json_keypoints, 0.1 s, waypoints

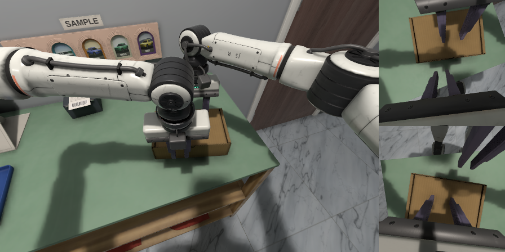R 512 -34 847, -18 -1 -98, -4 100 0, 50. L 393 14 871, 14 0 -99, 4 -100 0, 24. Base. Head -2 50. Camera 146 -3 1281, 64 -2 -77, -4 -100 0
{"right": {"points": [533.4, -33.0, 965.6, 513.6, -69.0, 847.5, 510.9, 1.3, 847.5]}, "left": {"points": [376.3, 14.0, 989.6, 394.0, -7.7, 870.9, 392.4, 36.0, 870.7]}, "base": [0.0, 0.0, 0.000], "head": [-0.037, 0.874]}

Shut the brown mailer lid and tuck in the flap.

{"right": {"points": [533.4, -32.9, 959.5, 513.6, -69.0, 841.4, 511.0, 1.2, 841.3]}, "left": {"points": [376.0, 13.2, 988.8, 394.2, -7.7, 870.1, 392.6, 36.0, 870.2]}, "head": [-0.051, 0.872]}
